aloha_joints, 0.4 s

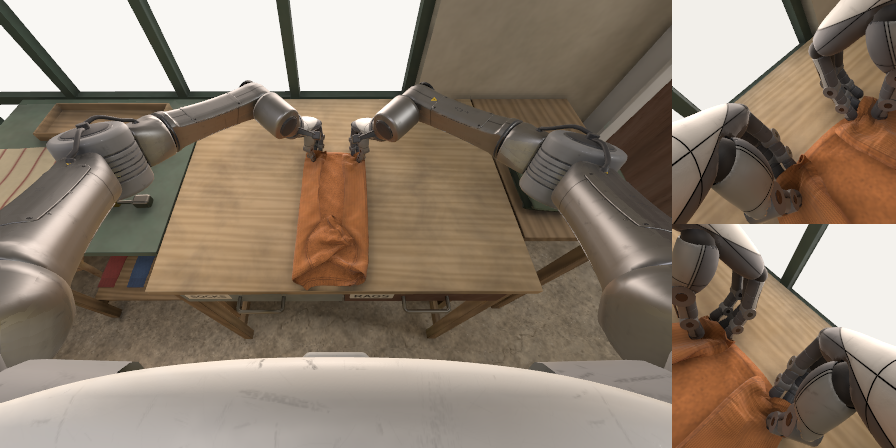R joints 59 32 -64 63 -124 42 -150, 743 -62 819, -1 10 -100, 95 31 2, 13, tips 15 31 135, 25 60 136, 6 60 136, -12 63 132. L joints 61 32 -67 60 -119 40 -151, 749 61 819, -3 -11 -99, -95 30 0, 18, tips 15 -30 134, 25 -64 136, 7 -64 136, -11 -60 132. Torso joints 763. Base. Head 0 59. Camera 123 0 1446, 51 0 -86, 0 -100 0
[1.069, 0.559, -1.177, 1.045, -2.081, 0.699, -2.632, 0.17, 0.015, -0.030, 0.134, 0.025, -0.064, 0.136, 0.007, -0.064, 0.136, -0.011, -0.060, 0.132, 1.028, 0.564, -1.109, 1.096, -2.169, 0.735, -2.617, 0.12, 0.015, 0.031, 0.135, 0.025, 0.060, 0.136, 0.006, 0.060, 0.136, -0.012, 0.063, 0.132, 0.763, 0.000, 0.000, 0.000, 0.001, 1.028]

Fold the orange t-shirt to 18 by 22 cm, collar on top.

[1.065, 0.555, -1.178, 1.037, -2.083, 0.690, -2.637, 0.01, 0.016, -0.038, 0.135, 0.025, -0.054, 0.136, 0.007, -0.055, 0.136, -0.011, -0.052, 0.131, 1.026, 0.560, -1.110, 1.088, -2.169, 0.727, -2.622, 0.00, 0.015, 0.034, 0.135, 0.025, 0.051, 0.135, 0.006, 0.053, 0.136, -0.012, 0.054, 0.132, 0.763, 0.000, 0.000, 0.000, 0.001, 1.028]
